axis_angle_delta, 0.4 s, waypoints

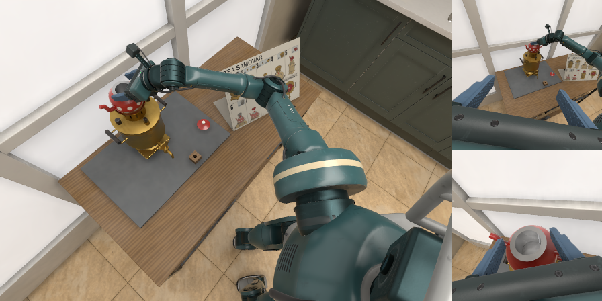R 521 -568 390, 79 -28 -55, -34 -94 -2, 79. L 378 44 644, 29 -83 -48, -96 -26 -12, 110. Base. Camera 292 -88 971, -11 -40 -91, -99 8 8

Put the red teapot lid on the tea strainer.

right position: -5.4 1.3 1.2; rotation: 0.00 -0.08 -1.00 1.1; gripper: 3.9
left position: 0.0 0.0 0.0
base: 0.0 0.0 0.0
